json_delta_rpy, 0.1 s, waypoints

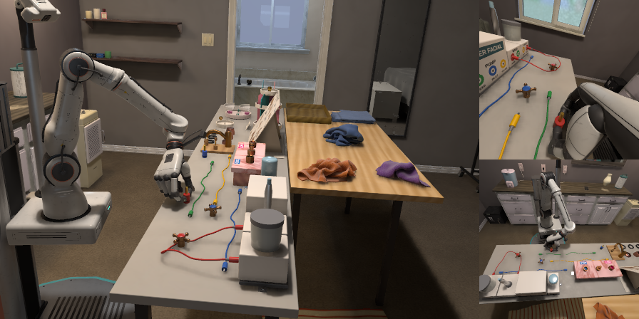R 496 -13 11, 33 -15 -93, -42 -91 0, 8, tips 25 44 154, 25 85 156, 9 61 102, -14 57 91, -31 56 82. Base. Camera 547 -1403 672, 9 94 -34, 100 -8 4

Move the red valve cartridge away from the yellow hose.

{"arm": {"position": {"x": 0.3, "y": 0.3, "z": 2.3}, "rotation": {"roll": 0.1, "pitch": -0.2, "yaw": 0.9}, "grip": 0.00, "thumb": {"thumb_x": 0.8, "thumb_y": 7.8, "thumb_z": -3.2}, "index": {"index_x": 1.0, "index_y": -8.2, "index_z": -3.7}, "middle": {"middle_x": 0.0, "middle_y": 0.0, "middle_z": -4.8}, "ring": {"ring_x": 0.0, "ring_y": 0.0, "ring_z": -3.9}, "little": {"little_x": 1.1, "little_y": 1.1, "little_z": -3.9}}, "base": {"forward": -0.1, "left": 0.0, "turn_left": 0.0}}
